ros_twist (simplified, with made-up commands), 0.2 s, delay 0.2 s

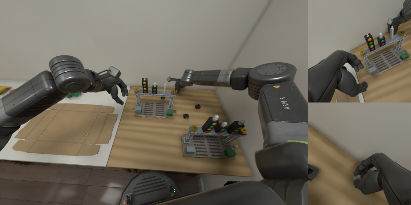R 636 -304 42, 0 0 -100, 97 -23 0, 8, tips 15 34 124, 24 57 126, 7 57 125, -9 40 60, -21 40 55. L 445 54 238, -8 -25 -97, -97 26 2, 36, tips 15 -21 124, 24 -72 126, 7 -72 125, -10 -40 66, -21 -39 60. Base. Head -11 46. Camera 108 -16 583, 63 -13 -76, -19 -98 1

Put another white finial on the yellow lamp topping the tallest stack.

right_twist: {linear: {x: -0.025, y: 0.080, z: 0.228}, angular: {x: 0.01, y: -0.01, z: 0.61}}
right_gripper: {position: 0.000}
right_thumb: {thumb_x: -0.004, thumb_y: 0.006, thumb_z: 0.000}
right_index: {index_x: 0.000, index_y: 0.000, index_z: 0.000}
right_middle: {middle_x: 0.000, middle_y: 0.000, middle_z: 0.000}
right_ring: {ring_x: 0.000, ring_y: 0.000, ring_z: 0.000}
right_little: {little_x: -0.002, little_y: 0.005, little_z: -0.006}
left_twist: {linear: {x: 0.000, y: 0.000, z: 0.000}, angular: {x: 0.00, y: 0.00, z: 0.00}}
left_gripper: {position: 0.036}
left_thumb: {thumb_x: 0.000, thumb_y: 0.000, thumb_z: 0.000}
left_index: {index_x: 0.000, index_y: 0.000, index_z: 0.000}
left_middle: {middle_x: 0.000, middle_y: 0.000, middle_z: 0.000}
left_ring: {ring_x: 0.000, ring_y: 0.000, ring_z: 0.000}
left_little: {little_x: 0.000, little_y: 0.000, little_z: 0.000}
cmd_vel: {linear: {x: 0.000, y: 0.000}, angular: {z: 0.00}}
head: {pan: 0.00, tilt: 0.00}
